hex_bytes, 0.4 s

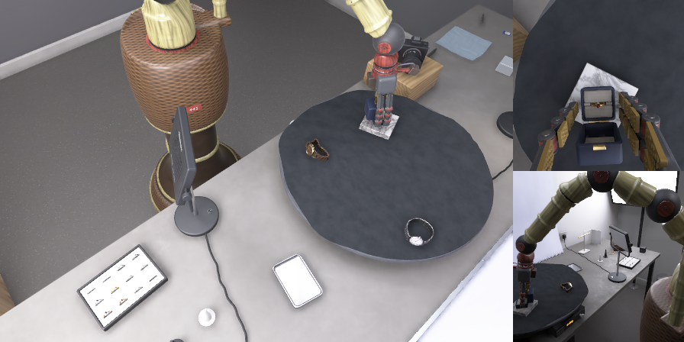R 397 878 879, 17 99 0, 0 0 -100, 64. Camera 1012, 0 81 59, 100 0 0

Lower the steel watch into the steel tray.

8788745127FA85581E832
